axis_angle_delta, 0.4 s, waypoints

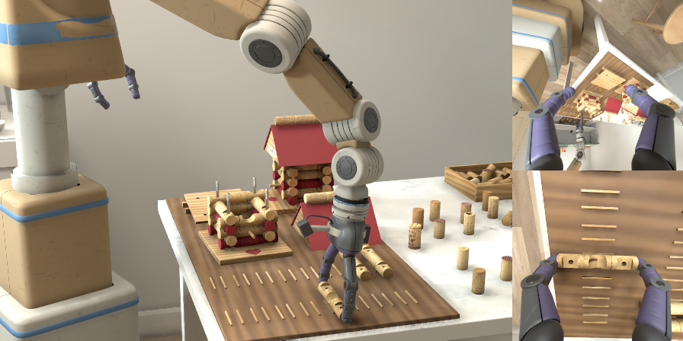R 292 -520 27, -14 6 -99, 40 92 0, 113, tips 0 -65 147, 0 64 147. L 288 225 255, 17 -40 -90, 96 27 6, 78, tips 0 51 146, 0 -43 147. Base. Camera -611 -1517 658, 57 77 -29, 80 -60 -1

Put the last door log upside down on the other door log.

right position: 0.2 3.6 4.0; rotation: 0.00 0.00 1.00 5.2; gripper: 9.8; thumb: 0.0 3.7 0.1; index: 0.0 -5.7 -0.5
left position: -0.8 -4.4 -1.0; rotation: -0.93 -0.34 0.17 14.9; gripper: 5.5; thumb: 0.0 -1.3 0.0; index: 0.0 1.1 0.0
base: 0.0 0.0 0.0
